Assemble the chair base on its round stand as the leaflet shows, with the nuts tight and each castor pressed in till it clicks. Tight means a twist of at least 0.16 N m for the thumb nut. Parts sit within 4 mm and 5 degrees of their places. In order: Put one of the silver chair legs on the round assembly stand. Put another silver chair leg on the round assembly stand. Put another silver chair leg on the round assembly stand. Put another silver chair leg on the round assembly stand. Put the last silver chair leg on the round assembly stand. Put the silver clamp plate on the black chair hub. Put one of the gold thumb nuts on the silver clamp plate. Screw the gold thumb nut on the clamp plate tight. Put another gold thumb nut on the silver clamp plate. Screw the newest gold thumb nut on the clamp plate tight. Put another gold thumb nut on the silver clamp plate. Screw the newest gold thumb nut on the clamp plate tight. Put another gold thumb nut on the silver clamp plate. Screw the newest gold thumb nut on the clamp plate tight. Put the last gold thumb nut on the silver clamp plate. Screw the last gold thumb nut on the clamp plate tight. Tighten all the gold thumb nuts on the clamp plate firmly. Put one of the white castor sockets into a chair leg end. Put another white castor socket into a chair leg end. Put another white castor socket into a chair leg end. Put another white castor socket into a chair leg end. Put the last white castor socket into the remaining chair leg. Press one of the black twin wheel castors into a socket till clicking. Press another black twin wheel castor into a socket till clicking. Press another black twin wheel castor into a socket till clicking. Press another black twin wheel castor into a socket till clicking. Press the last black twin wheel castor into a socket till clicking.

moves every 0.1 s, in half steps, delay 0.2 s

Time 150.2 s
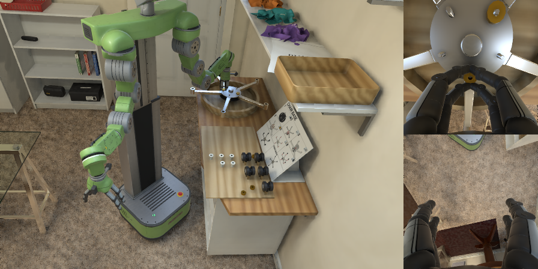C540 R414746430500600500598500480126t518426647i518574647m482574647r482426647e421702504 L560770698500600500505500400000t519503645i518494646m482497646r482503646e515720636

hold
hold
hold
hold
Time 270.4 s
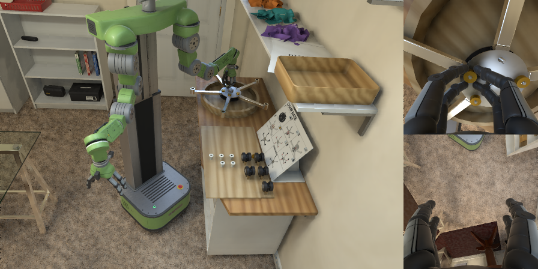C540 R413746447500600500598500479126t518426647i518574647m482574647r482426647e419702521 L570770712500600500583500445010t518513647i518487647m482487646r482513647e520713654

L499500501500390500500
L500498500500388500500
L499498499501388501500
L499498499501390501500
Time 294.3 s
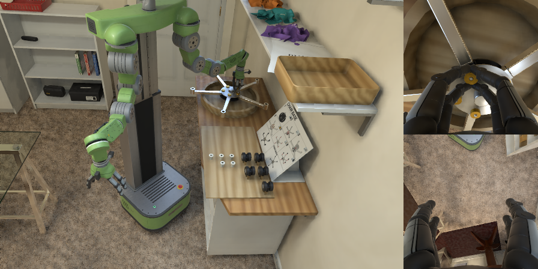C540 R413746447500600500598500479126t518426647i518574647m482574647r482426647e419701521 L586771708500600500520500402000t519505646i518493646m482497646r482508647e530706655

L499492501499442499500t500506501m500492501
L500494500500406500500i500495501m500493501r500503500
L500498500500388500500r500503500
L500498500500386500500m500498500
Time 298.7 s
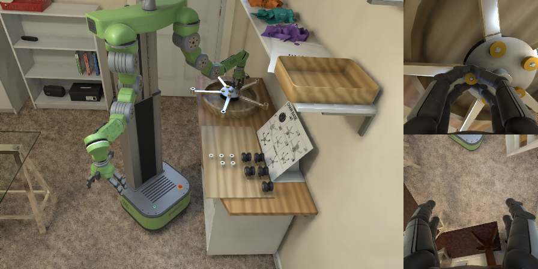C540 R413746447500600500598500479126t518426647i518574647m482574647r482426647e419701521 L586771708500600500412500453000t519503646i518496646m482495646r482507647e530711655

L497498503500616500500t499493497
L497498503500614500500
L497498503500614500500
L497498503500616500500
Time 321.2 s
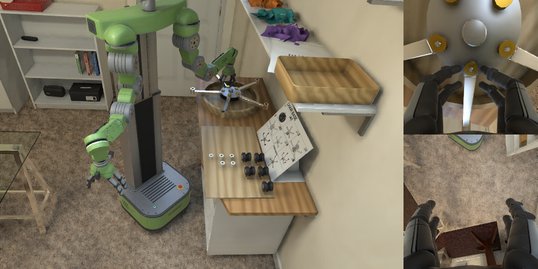C540 R413746447500600500598500479126t518426647i518574647m482574647r482426647e419702521 L568771717500600500408500461029t518522646i518477646m482478646r482522646e520716656

Lt500487494i500520491m500516492r500484492
Lt500476487i500535480m500529482r500471482
Lt500471484i500541474m500533478r500467478
Lt500472485i500539476m500524485r500476484
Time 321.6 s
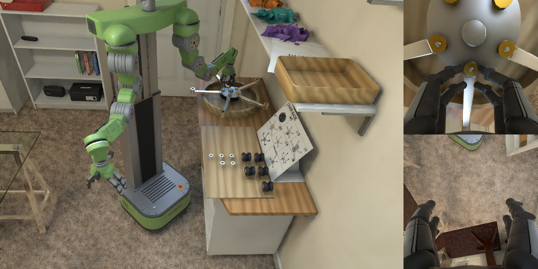C540 R413746447500600500598500479126t518426647i518574647m482574647r482426647e419702521 L568771716500600500408500460021t518519646i518481646m482491642r482508643e520716656

Lt500470484i500542475m500526484r500474483
hold
L499498501500508500500m500526484
L501498501500522500500
L504498501500532500500
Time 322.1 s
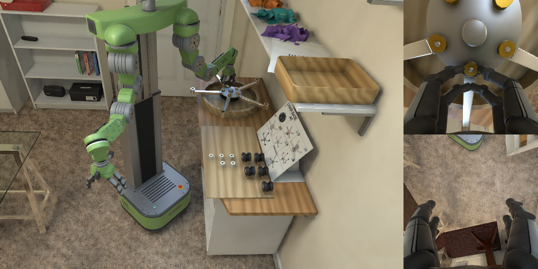C540 R413746447500600500598500479126t518426647i518574647m482574647r482426647e419702521 L568772716500600500408500461019t519517645i518482646m482495640r482505641e520716656

L503498503500534500500
L503498506501534499500
L501498507501534499500
L500498508500528500500
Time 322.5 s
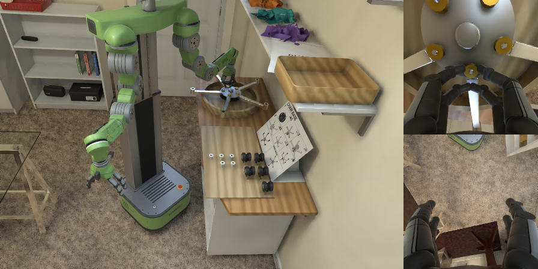C540 R413746447500600500598500479126t518426647i518574647m482574647r482426647e419702521 L569772716500600500402500482017t520517645i518484645m482495641r482505641e521715657

hold
hold
L497496509503502500500
Lt498472485i501540476r500473483
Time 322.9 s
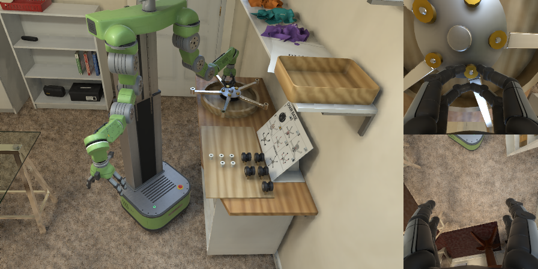C540 R413746447500600500598500479126t518426647i518574647m482574647r482426647e419702521 L569772716500600499400500497016t520516645i518484645m482495641r482505641e521715657

Li501540476
L497500503500500500500i502540476
Li502540475
Li502540475
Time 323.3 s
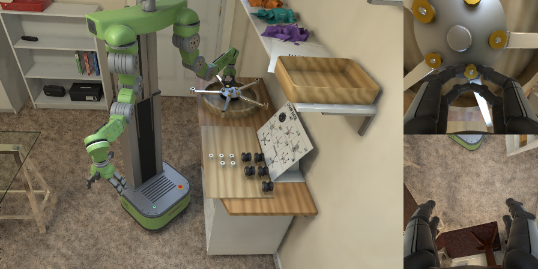C540 R413746447500600500598500479126t518426647i518574647m482574647r482426647e419702521 L569772716500600500400500497016t520516645i518484645m482495641r482505641e521715657

Li502540475
Lt499475487i502536479m500524485r500476484
L497498509t499488495i501518493m500512494r500488494
L497498511t500501500i500500501m500499500r500501500
L496498513503502500500t500501500i500499500m500498500r500502500
L497498511t500501500i500499500m500497500r500503500
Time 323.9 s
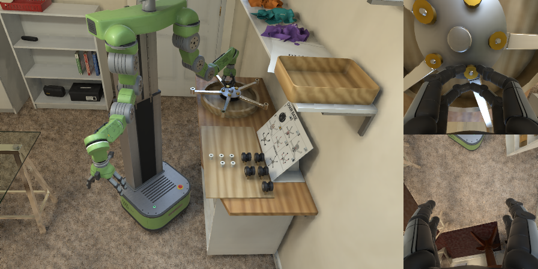C540 R413746447500600500598500479126t518426647i518574647m482574647r482426647e419702521 L569772715500600499400500497017t520516645i518483646m482494641r482505642e521715657

Lt500501500i500499500m500497500
Lt500502499i500498499m500496500r500504500
Lt499506500i500496500m500489503r500512503
Lt499506500i500494500m500488504r500514504
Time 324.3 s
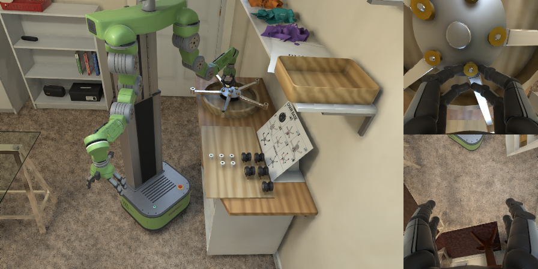C540 R413746447500600500598500479126t518426647i518574647m482574647r482426647e420702521 L569771717500600500400500497023t520520646i518480646m482491642r482508642e521715657

Lt499503501i500494501m500489504r500512504
hold
Li500496501m500496501r500504501
hold
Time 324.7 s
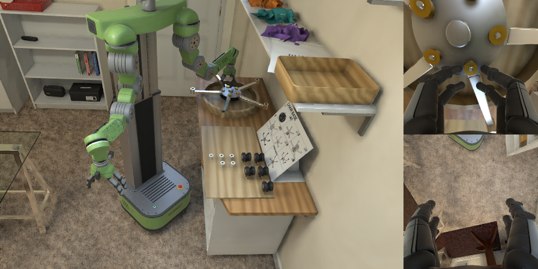C540 R413746447500600500598500479126t518426647i518574647m482574647r482426647e420702521 L569771717500600500400500497033t519525646i518475646m482479645r482522646e521715657

Lm500498501
hold
Li500498501
hold
Li500499501
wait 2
L496500499500488500500
L494502497499472499500
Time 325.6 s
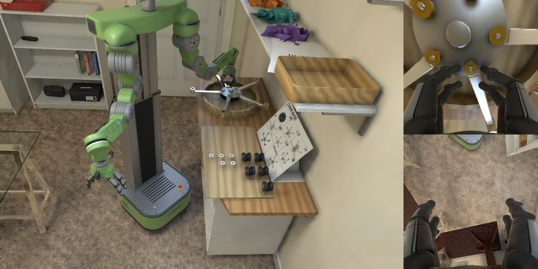C540 R413746447500600500598500479126t518426647i518574647m482574647r482426647e419702521 L569771717500600500400500497034t519524646i518474647m482475647r482524646e521715657

L493502499499462499500
L493500499500460500500i500500501
L493500499500470500500
hold
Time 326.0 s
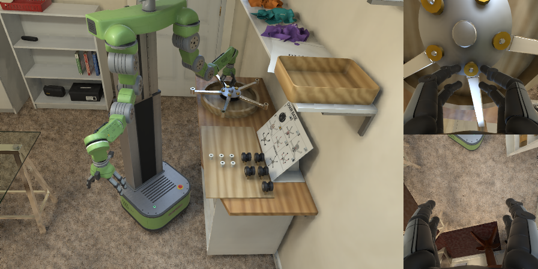C540 R413746447500600500598500479126t518426647i518574647m482574647r482426647e419702521 L568771717501600500403501476034t519524646i518474647m482475647r482524646e520715657

Li500500499
hold
Li500503499m500502499
L500500500t500494500i500509500m500507500r500494500
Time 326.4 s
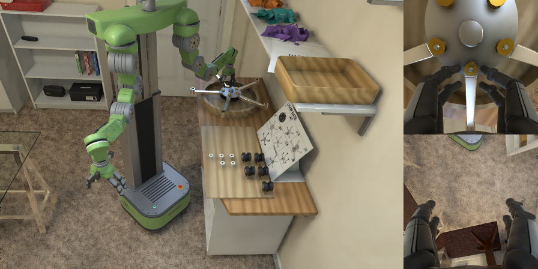C540 R413746447500600500598500479126t518426647i518574647m482574647r482426647e419702521 L568771716501600500406501467034t519524646i518474647m482475647r482524646e520716656

Lt500489500i500512500m500512500r500489500
Lt500489500i500511500r500489500
Lt500493497i500511496m500510496r500490496
Lt500482491i500527486m500523487r500478488
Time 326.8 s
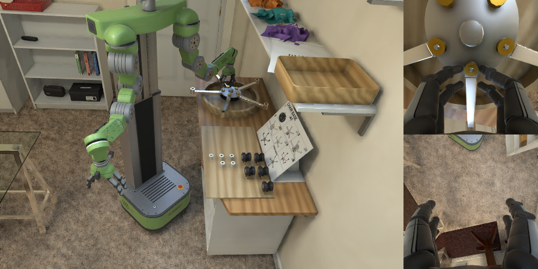C540 R413746447500600500598500479126t518426647i518574647m482574647r482426647e420702521 L568771717501600500405501467023t519520647i518480647m482483647r482518646e520716657

Lt500472484i500541474m500533477r500467478
Lm500528481
Lt499470484i500542474m500527483r500473483
L500498503500512500500
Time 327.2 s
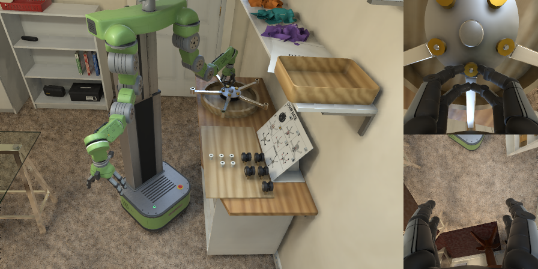C540 R413746447500600500598500479126t518426647i518574647m482574647r482426647e419702521 L568772716500600500405500467019t519517646i518482646m482495640r482505640e520716657

L501498504500528500500
L501498507503536500500i500540475
L503498508503538500500
L502498510500528500500
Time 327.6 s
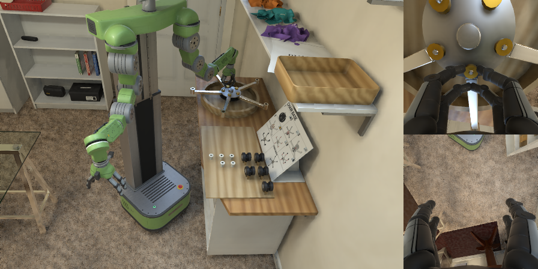C540 R413746447500600500598500479126t518426647i518574647m482574647r482426647e419702521 L569772716500600499402500480016t519516645i518484645m482496641r482505641e521715656

hold
L499498510501504499500
hold
L499500501500500500500
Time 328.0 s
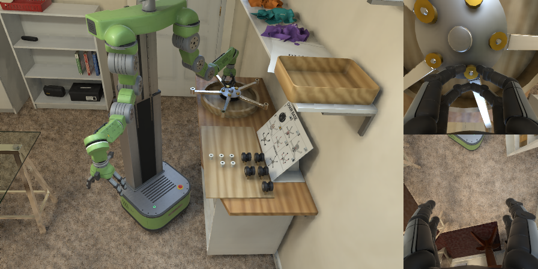C540 R413746447500600500598500479126t518426647i518574647m482574647r482426647e419702521 L569772715500600499400500495016t519516645i518484645m482496641r482505641e521715657

hold
hold
hold
hold
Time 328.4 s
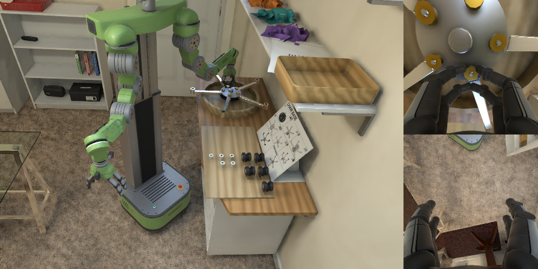C540 R413746447500600500598500479126t518426647i518574647m482574647r482426647e420702521 L569772715500600498400500495014t519515645i518485645m482496641r482505641e521715657

L497498509t499486494i500522490m500515492r500485492
L499498513503502500500t500501500i500501500m500499500r500501500
L497496514i500499500m500498500r500502500
Lt500501500i500499500m500497500r500503500
Lt499500500i500499500m500498500r500502500
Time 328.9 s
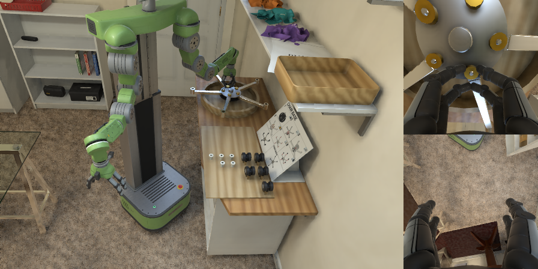C540 R413746447500600500598500479126t518426647i518574647m482574647r482426647e419702521 L569772716500600499400500495019t520518646i518482646m482494642r482507642e521715657

L499498507501502499500t499501499i500499499m500497500r500503500
Lt499505500i500495500m500488503r500510503
Lt499507500i500494500m500486503r500512503
Li500494501m500487504r500512504
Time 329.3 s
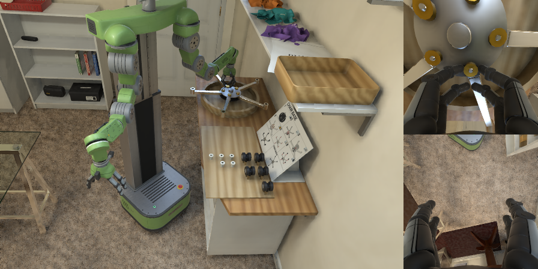C540 R413746447500600500598500479126t518426647i518574647m482574647r482426647e420702521 L569772717500600499400500496025t519520645i518479646m482489642r482511642e521715657

Lt500502501i500498501r500508503
Lm500497501r500503501
Lt500494499i500509498m500508498r500493498
Lt500499500i500501500m500498500r500502500
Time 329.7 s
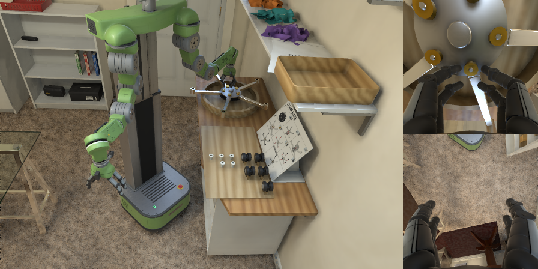C540 R413746447500600500598500479126t518426647i518574647m482574647r482426647e420702521 L569771717500600500400500496034t519526646i518475646m482477646r482523646e521715657

Lm500497501r500503501
Li500496501
hold
hold
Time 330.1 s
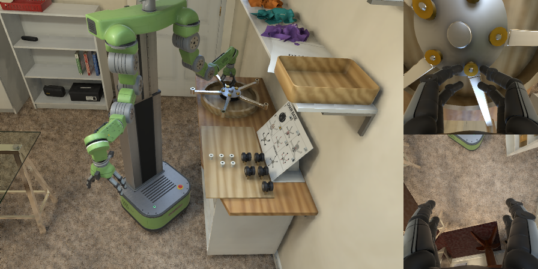C540 R413746447500600500598500479126t518426647i518574647m482574647r482426647e419702521 L569772717500600500400500496031t519524646i518477646m482476646r482524646e521715657

L497500500501486501500
L494500500501470501500
L493500499500466500500
L493500499500468500500
L496500499500480500500i500499501
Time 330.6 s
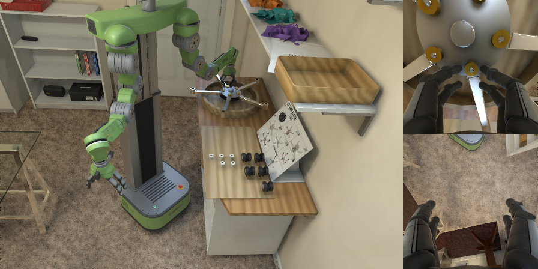C540 R413746447500600500598500479126t518426647i518574647m482574647r482426647e419702521 L569771717500600500402500482032t519524646i518476646m482476647r482524647e521715657

hold
Li500498501
hold
Lt500498500i500502500m500503500r500497500
